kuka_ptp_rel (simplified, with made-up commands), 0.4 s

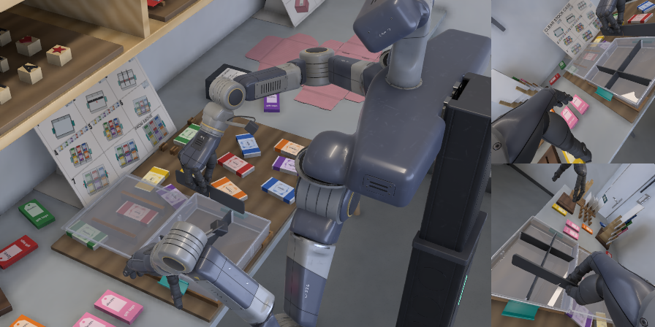R joints 20 74 -83 87 83 -61 -15, 461 67 137, 0 -1 -100, 20 98 -1, 0, tips 15 37 124, 24 50 125, 6 52 125, -10 42 56, -22 42 51. L joints 90 38 -40 115 65 -109 -31, 342 402 173, 0 0 -100, -94 34 0, 96, tips 15 12 123, 21 -106 124, 4 -106 125, -13 -107 122, -28 -104 102. Torso joints 590. Base. Camera -250 1098 1188, 39 -68 -62, -87 -50 0

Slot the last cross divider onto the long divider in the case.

R: PTP_REL {A1 -6.45, A2 -2.57, A3 -1.64, A4 -1.96, A5 1.39, A6 1.32, A7 -6.81}
L: PTP_REL {A1 -0.08, A2 0.11, A3 0.04, A4 0.11, A5 0.08, A6 -0.06, A7 0.20}
